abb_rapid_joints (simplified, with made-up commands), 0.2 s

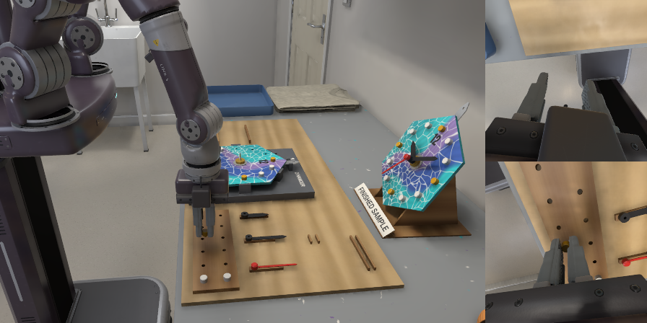R joints 28 27 38 95 0 20 68, 376 -357 57, 0 0 -100, 100 -9 0, 11. L joints 14 5 36 121 -1 18 -30, 314 251 130, 0 0 -100, -29 -96 0, 51. Torso joints 722. Base. Camera 379 -992 530, 10 88 -46, 99 -11 0
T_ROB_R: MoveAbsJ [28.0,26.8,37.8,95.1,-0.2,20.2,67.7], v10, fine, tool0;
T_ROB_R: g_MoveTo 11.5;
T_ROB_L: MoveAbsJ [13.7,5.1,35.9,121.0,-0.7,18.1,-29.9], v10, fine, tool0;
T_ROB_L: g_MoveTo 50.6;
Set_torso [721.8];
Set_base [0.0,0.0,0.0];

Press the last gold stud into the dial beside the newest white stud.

T_ROB_R: MoveAbsJ [18.3,23.9,37.7,97.6,0.4,20.9,76.7], v300, fine, tool0;
T_ROB_R: g_MoveTo 0.0;
T_ROB_L: MoveAbsJ [13.7,5.1,35.9,121.0,-0.6,18.1,-30.0], v10, fine, tool0;
Set_base [0.2,-0.2,0.0];
